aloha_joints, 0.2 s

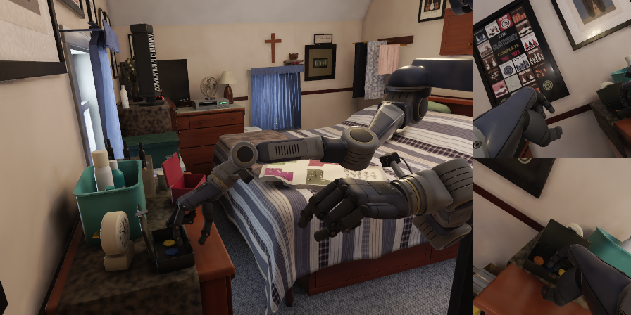R joints -22 78 67 29 -42 -42 -16, 800 -65 967, 23 19 -96, 97 6 24, 38, tips 15 20 124, 24 73 126, 6 73 125, -10 40 67, -21 39 60. L joints -36 41 55 108 12 -60 -27, 626 197 1101, 71 -22 -67, -70 -13 -70, 17, tips 15 -24 125, 15 -69 125, 6 -44 74, -10 -40 66, -21 -39 60. Torso joints 579. Camera 859 604 1365, -25 -92 -29, -96 28 -5
[-0.625, 0.724, 0.954, 1.880, 0.212, -1.039, -0.469, 0.18, 0.015, -0.024, 0.125, 0.015, -0.069, 0.125, 0.006, -0.044, 0.074, -0.010, -0.040, 0.066, -0.021, -0.039, 0.060, -0.382, 1.357, 1.165, 0.506, -0.737, -0.726, -0.274, 0.40, 0.015, 0.020, 0.124, 0.024, 0.073, 0.126, 0.006, 0.073, 0.125, -0.010, 0.040, 0.067, -0.021, 0.039, 0.060, 0.579]

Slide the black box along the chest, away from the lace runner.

[-0.625, 0.724, 0.954, 1.880, 0.212, -1.039, -0.469, 0.18, 0.015, -0.024, 0.125, 0.015, -0.069, 0.125, 0.006, -0.044, 0.074, -0.010, -0.040, 0.066, -0.021, -0.039, 0.060, -0.378, 1.341, 1.166, 0.496, -0.727, -0.706, -0.279, 0.39, 0.015, 0.020, 0.124, 0.024, 0.073, 0.125, 0.006, 0.073, 0.125, -0.010, 0.040, 0.066, -0.021, 0.039, 0.060, 0.579]
